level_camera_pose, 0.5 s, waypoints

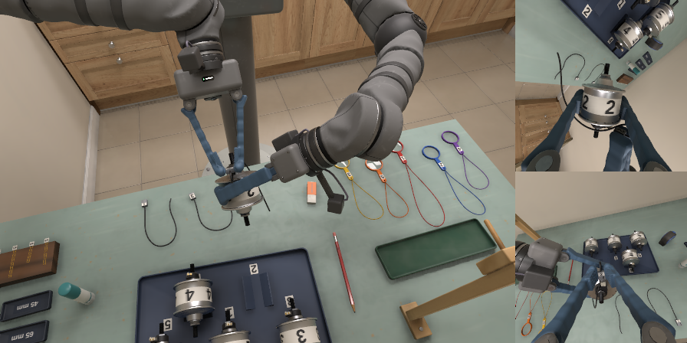R -65 409 284, 18 66 -73, -97 2 -23, 13. L -57 479 283, -76 64 1, -50 -57 -65, 67. Camera 685, -4 83 55, 100 4 0
R484602321518566427403502477013 L486620321424564501450443435067

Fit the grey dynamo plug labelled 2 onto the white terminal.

R484603322518566427403502477000 L486619321424564501450443435057
